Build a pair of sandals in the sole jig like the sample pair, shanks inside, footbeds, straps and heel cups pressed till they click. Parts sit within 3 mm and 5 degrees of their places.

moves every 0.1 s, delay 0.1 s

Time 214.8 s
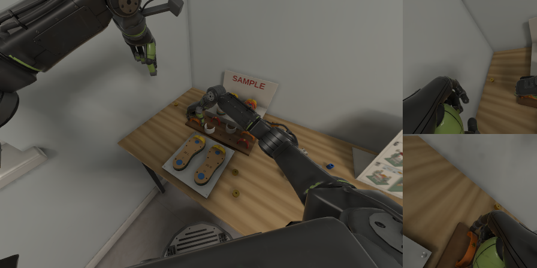C549 R492628386500600500417500556046t515505624i515589626m506544574r490540566l478539560e562589318 L461551364500600500520500402016t517475606i517431607m506456574r490460566l479461559e411529293 E489549

Rt500506500i500494500
Rt500506500i500493500m500500499r500500499l500500499
Rt500515499i501485499m500500497r500500497l501500497
Rt501521498i502478498
Ri502479498m500500497r500500497l501501497
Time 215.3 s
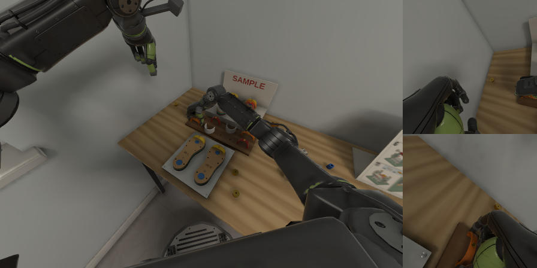C549 R492628386500600500417500556040t515509624i515585625m506544572r490540564l479539558e562589318 L461551364500600500520500402016t517475606i517431607m506456574r490460566l479461559e411529293 E489549

Rt502523497i502477497m500500497r500500497l501501497
R500497499m500500497
R500495499m500500497r500500497l500500498
R500492499m500500497r500500497l500500498
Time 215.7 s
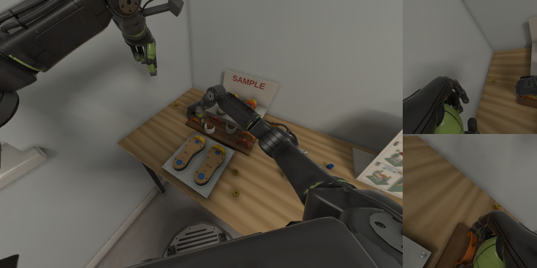C549 R492627386500600500417500556039t515510624i515584626m506544569r490540561l479540555e562589318 L461551364500600500520500402016t517475606i517431607m506456574r490460566l479461559e411529293 E489549

R500489499
R500481497t501523497m500500497r500501498l500501498
R501473492
R501470478m500500497e515493501
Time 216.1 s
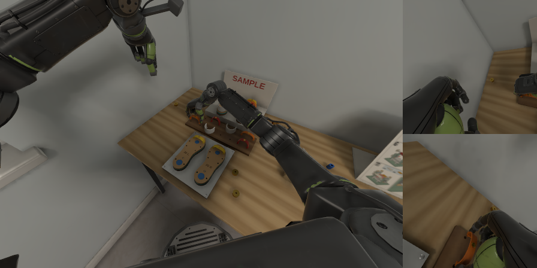C549 R492621385500600500417500556039t515510624i515584626m506544565r490540558l479540552e562587318 L461551364500600500520500402016t517475606i517431607m506456574r490460566l479461559e411529293 E489549

R501472463m500501498r499501499l500501499
R501478453
R501483449
R502485448r500501499
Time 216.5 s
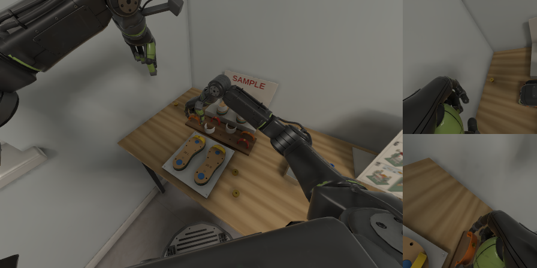C549 R492610369500600501417499556040t515510624i515584626m506545563r490541557l478542551e571586317 L461551364500600500520500402016t517475606i517431607m506456574r490460566l479461559e411529293 E489549

R501487450
R501500454
R500514462
R500521478
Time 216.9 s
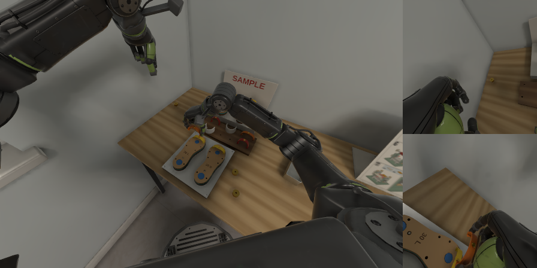C549 R493608349500600501417499556040t515510624i515584626m506545563r490542556l478542551e578589313 L461551364500600500520500402016t517475606i517431607m506456574r490460566l479461559e411529293 E489549

R500520492
R500512498
hold
hold
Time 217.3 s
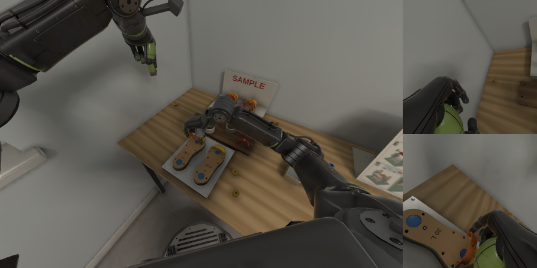C549 R493615345500600500417500555040t515510624i515584626m506545563r490542556l478542551e580594310 L461551364500600500520500402016t517475606i517431607m506456574r490460566l479461559e411529293 E489549

hold
R499503498
R499507498
R499507499
R499505499
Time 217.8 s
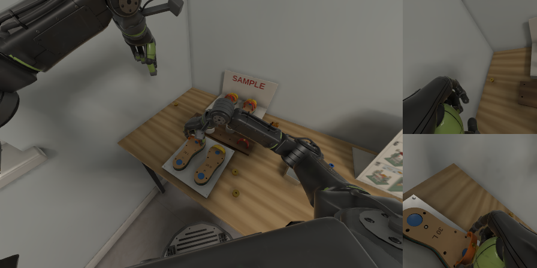C549 R492617345500600500417500555040t515510624i515584626m506545563r490542556l478542551e580595309 L461551364500600500520500402016t517475606i517431607m506456574r490460566l479461559e411529293 E489549

R499506498
R500507499
R500508499501500499500
R500509499
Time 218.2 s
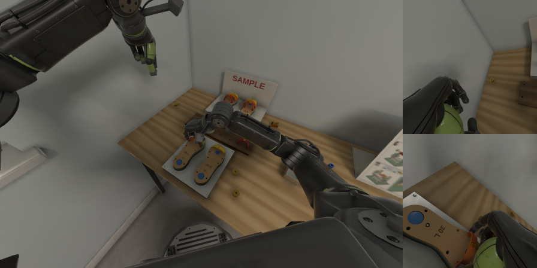C549 R492621345500600500417500555040t515510624i515584626m506545563r490542556l478542551e581596308 L461551364500600500520500402016t517475606i517431607m506456574r490460566l479461559e411529293 E489549

R500510499500500500500
R500513499
R501515499
R501516498
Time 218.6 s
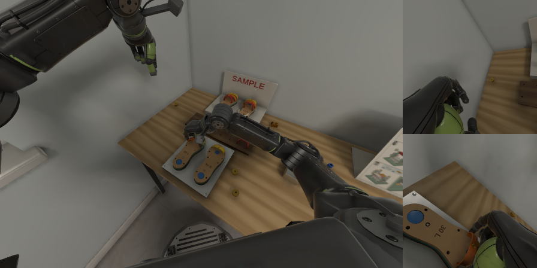C549 R492622346499600501417499555041t515508624i515583625m506545563r490542556l478542551e580597309 L461551365500600500520500402016t517475606i517431607m506456574r490460566l479461559e411530294 E489549

hold
R501514498
R501509498
R501503498
R501499498
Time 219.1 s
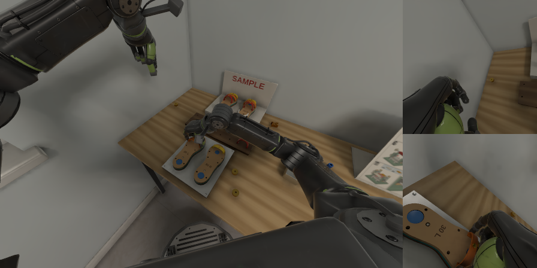C549 R492622346500600501417499556041t515508624i515582625m506545563r490542556l478542551e580597309 L461551365500600500520500402016t517475606i517431607m506456574r490460566l479461559e411530294 E489549

R501496498
R501496498
hold
hold
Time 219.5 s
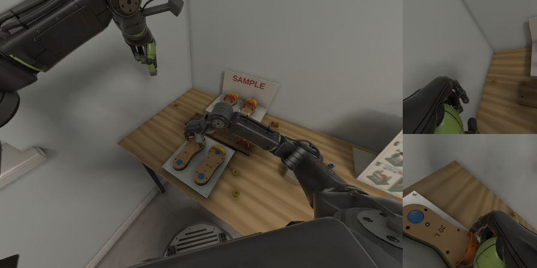C549 R492621345500600500417500555040t515509624i515583625m506545563r490542556l478542551e581596308 L461551364500600500520500402016t517475606i517431607m506456574r490460566l479461559e411529293 E489549

R500497499
hold
R500499499
R500500499t500517498i501483498r500501500
Rt500506500i500494500
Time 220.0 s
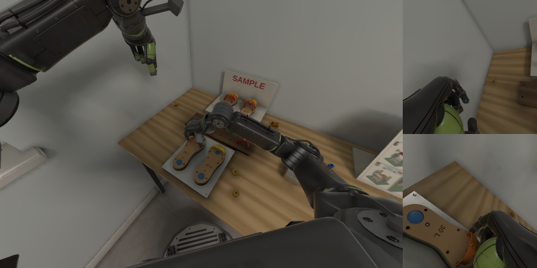C549 R492621345500600500417500555040t515509624i515583625m506545563r490542556l478542551e581596308 L461551364500600500520500402016t517475606i517431607m506456574r490460566l479461559e411529293 E489549

Rt500499500i500501500r500499500
Rt500497500i500503500r500499500
Rt500495500i500504500
Rt500494500i500506500m500499505r500500503l500500503
